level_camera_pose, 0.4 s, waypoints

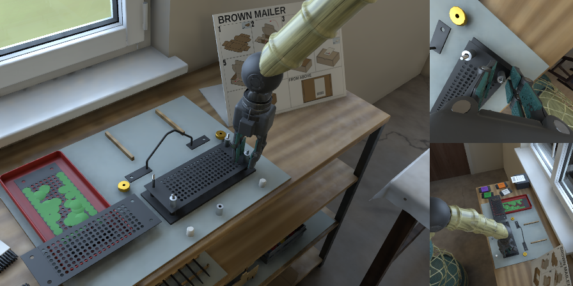R 146 736 799, 0 100 0, 90 0 -45, 30. Base. Camera 798, 6 66 75, 100 -9 0
R536684450500600500590500455030 B500500500

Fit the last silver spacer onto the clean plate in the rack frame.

R536673449500600500590500455030
